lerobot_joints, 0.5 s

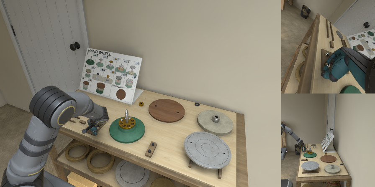R joints 42 25 40 122 40 28 -100, 444 64 15, 0 1 -100, 53 85 0, 5, tips 14 25 90, 15 50 92, 6 37 61. Torso joints 450. Base. Camera -71 -422 701, 77 33 -55, 41 -91 2
{"j1.pos": 42.3, "j2.pos": 25.5, "j3.pos": 40.0, "j4.pos": 121.6, "j5.pos": 40.3, "j6.pos": 27.7, "j7.pos": -99.9, "grip.pos": 7, "thumb_x.pos": 14.4, "thumb_y.pos": 25.4, "thumb_z.pos": 90.1, "index_x.pos": 15.1, "index_y.pos": 49.6, "index_z.pos": 91.6, "middle_x.pos": 5.6, "middle_y.pos": 37.0, "middle_z.pos": 61.1, "t1.pos": 450.3, "forward.pos": 0.0, "left.pos": 0.0, "turn_left.pos": 0.0}

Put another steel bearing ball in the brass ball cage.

{"j1.pos": 43.9, "j2.pos": 22.1, "j3.pos": 38.2, "j4.pos": 116.7, "j5.pos": 36.8, "j6.pos": 35.7, "j7.pos": -98.8, "grip.pos": 0, "thumb_x.pos": 14.9, "thumb_y.pos": 29.0, "thumb_z.pos": 89.3, "index_x.pos": 15.6, "index_y.pos": 46.0, "index_z.pos": 90.4, "middle_x.pos": 5.6, "middle_y.pos": 37.0, "middle_z.pos": 56.6, "t1.pos": 450.3, "forward.pos": -0.2, "left.pos": -0.2, "turn_left.pos": 0.0}
